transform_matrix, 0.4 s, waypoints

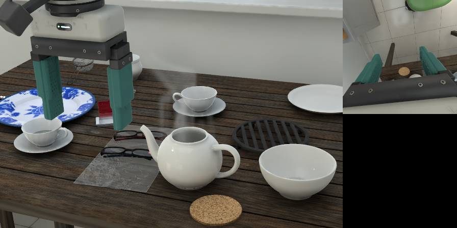R 284 -383 356, -1 0 -100, 2 100 0, 83. Camera -238 -714 618, 84 36 -41, 38 -93 -4
matrix: -1.000 0.021 -0.006 0.284 0.021 1.000 -0.003 -0.383 0.006 -0.003 -1.000 0.356; gripper: 0.083

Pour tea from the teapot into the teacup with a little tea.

matrix: -0.967 0.246 -0.074 0.343 0.245 0.969 0.018 -0.388 0.076 -0.001 -0.997 0.335; gripper: 0.043
